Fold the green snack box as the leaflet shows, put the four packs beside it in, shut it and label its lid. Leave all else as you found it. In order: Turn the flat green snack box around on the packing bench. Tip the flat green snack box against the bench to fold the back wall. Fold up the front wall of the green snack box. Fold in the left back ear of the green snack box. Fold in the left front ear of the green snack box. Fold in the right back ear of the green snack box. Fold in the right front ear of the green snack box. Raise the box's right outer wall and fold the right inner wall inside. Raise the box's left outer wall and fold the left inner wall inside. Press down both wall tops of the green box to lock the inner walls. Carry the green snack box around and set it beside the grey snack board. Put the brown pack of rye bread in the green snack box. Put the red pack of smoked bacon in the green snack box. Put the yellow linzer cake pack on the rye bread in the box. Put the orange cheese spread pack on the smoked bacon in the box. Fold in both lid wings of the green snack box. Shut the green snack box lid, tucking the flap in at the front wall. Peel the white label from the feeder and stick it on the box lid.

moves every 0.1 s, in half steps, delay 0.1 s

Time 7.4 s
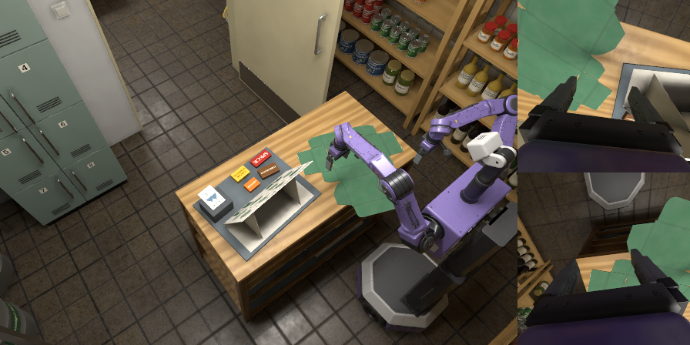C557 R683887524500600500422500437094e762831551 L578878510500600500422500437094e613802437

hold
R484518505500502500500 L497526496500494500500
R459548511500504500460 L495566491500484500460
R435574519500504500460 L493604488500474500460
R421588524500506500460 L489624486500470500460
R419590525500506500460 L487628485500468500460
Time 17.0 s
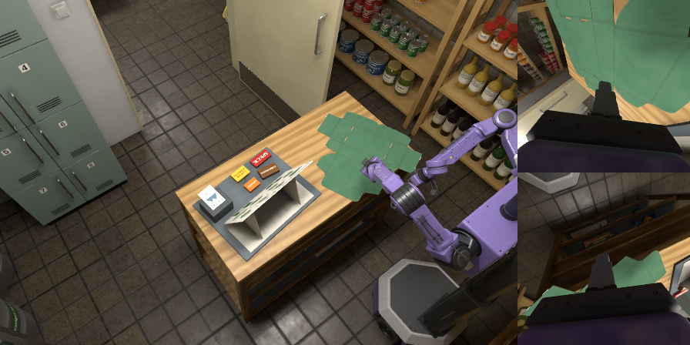C557 R662910490464593499418468453000e750831530 L617893519504569573439559448000e618798420

R510542485495524542534 L501484385529496459500
R512546479497522543500 L501490389528496460500
R516548477497520543500e549596504 L505496400528496462534
R516542477497516538500 L506510425525496468500
R515538478497512534500 L509524451521494475500
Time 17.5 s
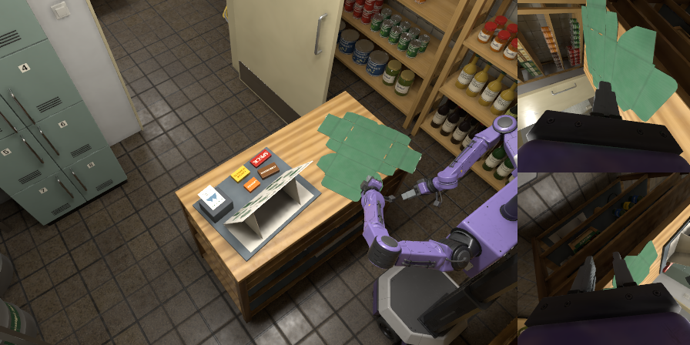C557 R664920486438578505425443468034e759845532 L617891496519549585460583461012e597818381

R513534482497510530500 L509536469517494479500
R519540480497510530500 L498550477515486487500
R525548477496510536500e529552490 L486572478516476495500e505584471
R536556473497508543500e578602463 L477584469518466500500
R543560476494506548500 L474580449521460497500
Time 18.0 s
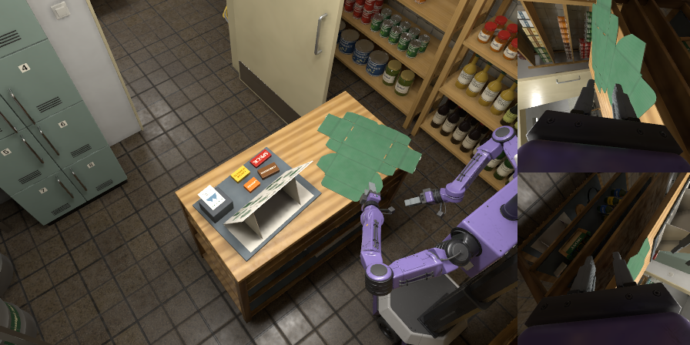C557 R668928481422562508438426475034e768861530 L617901489514536592473591469034e595843365

R554560491494504548500 L469568427522458495500
R561548512491500549500 L466550410524458492500
R566536539490496547500 L463542399524460492500
R566520570488494543500 L460536391525460490500
R564504596486492538500 L460534387526462488500
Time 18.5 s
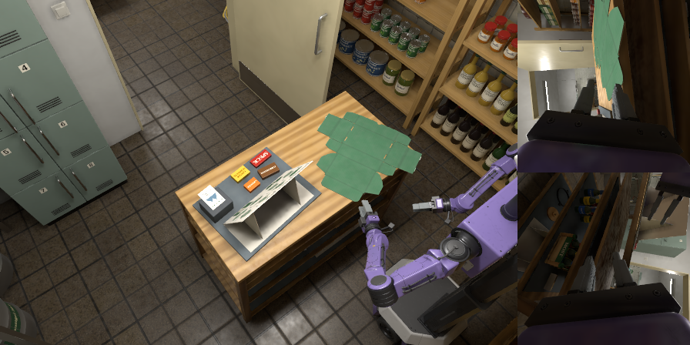C557 R679938483406532507467407481034e789877519 L610913473487520597485596478034e599850357

R557486615484490532500 L459530384526462488500
R548474624485492526500 L458528381528462489500
R540466627485494522500 L458526381528462489500
R535462629486494520500 L464522397525468490500
R532458630486496520500e513464504 L477514433517480493500
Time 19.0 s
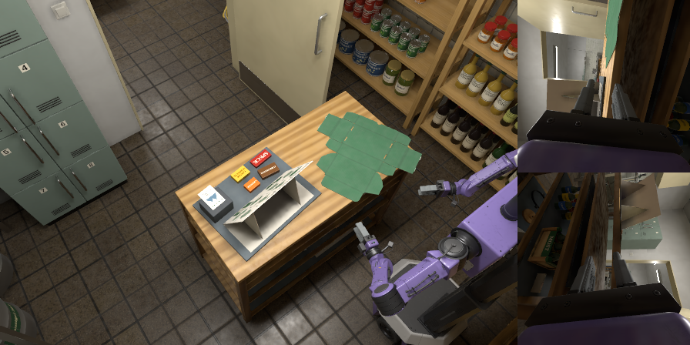C557 R691934510401511500489401491034e800865519 L600920446460503592499600496034e603851349

R532456630485496517500 L488506470508490497500
R532456630486498515500
R526462611488498512500
R517474571
hold
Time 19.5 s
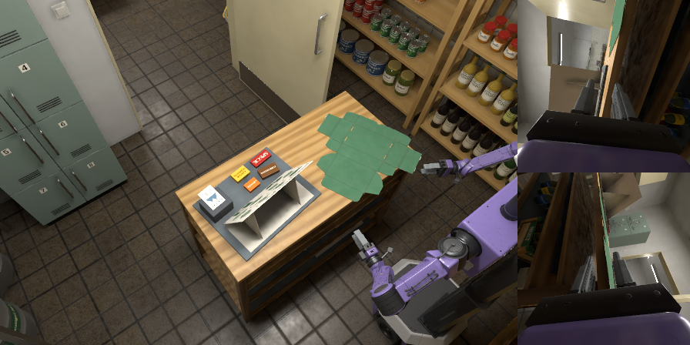C557 R697927533400501497499400499034e802860520 L599921442456500590500600500034e603852349

R501496507499500502500
hold
hold
R462502499
R427504500
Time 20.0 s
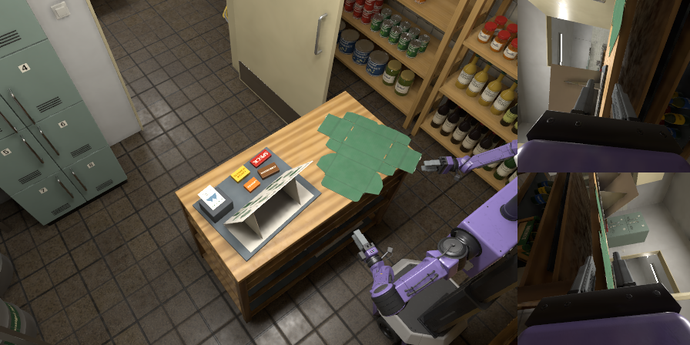C557 R697926535400500497500400500034e801859520 L599921443456500590500600500034e603852349

R405504498
R412504497e446526518
R444502497
R472500497
hold
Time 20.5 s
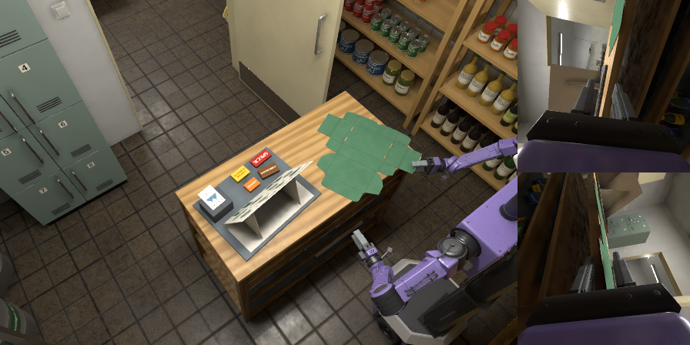C557 R682927535400500497500400500034e791863524 L599921443456500590500600500034e603852349

hold
hold
R500500500500500500466
hold
hold
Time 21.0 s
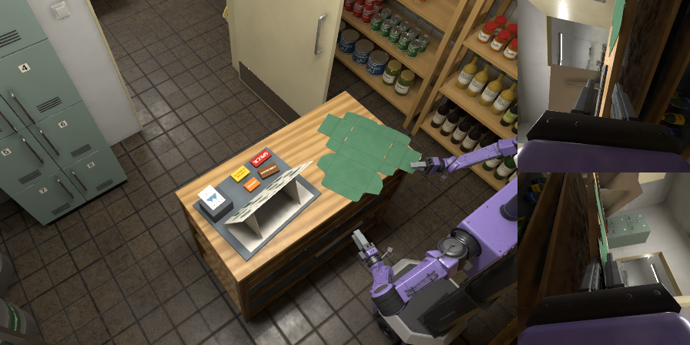C557 R681926535400500497500400500007e791864524 L599921443456500590500600500034e603852349

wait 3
R497500496500502500500
R483500485500512500500
R466500470500524500500
R451500458500532500500
R446498451500534500500
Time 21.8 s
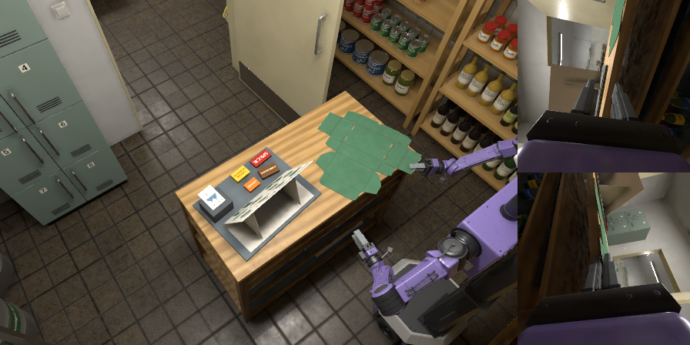C557 R678927532400500506500400500006e791867523 L599921443456500590500600500034e603852349

R444498450500534500500
R444500450500534500500e469562482
R443500452500536500500
R445502453500536500500
R446500451500536500500
